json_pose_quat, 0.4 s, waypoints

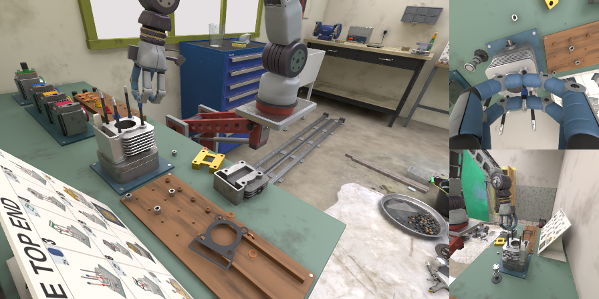R 180 -528 212, -5 -22 -97, 97 -24 0, 0, tips 19 -8 130, 18 5 130, -18 10 130, -18 -9 130. Camera 717 -840 445, -53 66 -53, 75 66 7
{"arm": {"position": [0.180, -0.528, 0.212], "rotation": [0.070, 0.781, 0.614, -0.089], "gripper": 0.000, "thumb": [0.019, -0.008, 0.130], "index": [0.018, 0.005, 0.130], "middle": [-0.018, 0.010, 0.130], "ring": [-0.018, -0.009, 0.130]}}

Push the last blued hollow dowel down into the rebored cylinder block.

{"arm": {"position": [0.180, -0.528, 0.182], "rotation": [0.069, 0.781, 0.614, -0.088], "thumb": [0.019, -0.006, 0.129], "index": [0.018, 0.002, 0.129], "middle": [-0.018, 0.005, 0.129], "ring": [-0.018, -0.005, 0.129]}}
